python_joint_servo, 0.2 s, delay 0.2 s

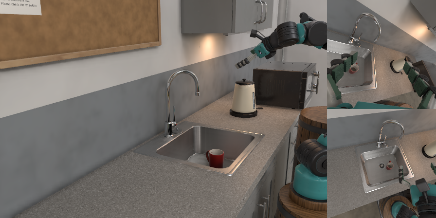R joints 53 -39 64 -61 69 -128, 204 -379 605, -44 -77 -45, -88 26 40, 116. Camera 1576 58 782, -81 -52 -28, -53 85 -3
arm.servo_j([0.932, -0.674, 1.115, -1.061, 1.202, -2.240])
arm.gripper.move(0.116)

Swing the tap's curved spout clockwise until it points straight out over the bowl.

arm.servo_j([0.974, -0.671, 1.133, -1.053, 1.166, -2.263])
